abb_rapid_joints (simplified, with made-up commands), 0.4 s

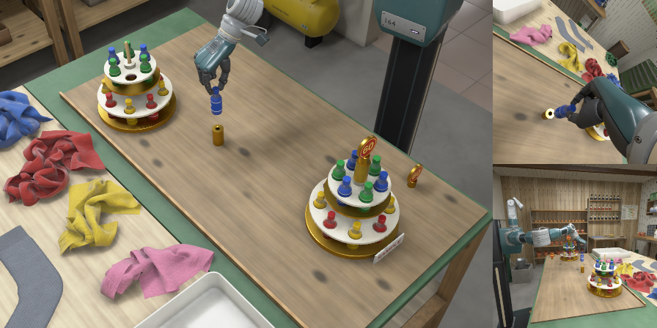R joints 97 60 -89 105 -118 79 -115, 592 -259 200, 0 0 -100, 95 -31 0, 6, tips 15 31 124, 16 59 126, 7 44 65, -10 42 58, -22 40 53. Torso joints 618. Base. Camera 1467 525 1193, -53 -41 -74, -61 79 0
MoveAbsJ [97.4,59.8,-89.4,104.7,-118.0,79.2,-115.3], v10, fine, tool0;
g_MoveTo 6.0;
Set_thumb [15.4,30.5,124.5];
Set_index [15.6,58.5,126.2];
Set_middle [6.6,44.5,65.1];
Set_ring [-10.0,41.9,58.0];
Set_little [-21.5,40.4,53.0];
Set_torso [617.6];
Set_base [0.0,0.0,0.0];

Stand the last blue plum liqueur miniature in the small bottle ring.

MoveAbsJ [101.5,62.8,-89.0,91.1,-113.2,77.3,-129.2], v300, fine, tool0;
g_MoveTo 0.0;
Set_thumb [16.1,38.7,122.6];
Set_index [16.9,50.5,123.9];
Set_middle [6.5,44.4,64.9];
Set_ring [-10.1,42.0,57.6];
Set_little [-21.2,40.4,53.1];
Set_torso [616.4];
Set_base [0.0,0.1,0.0];
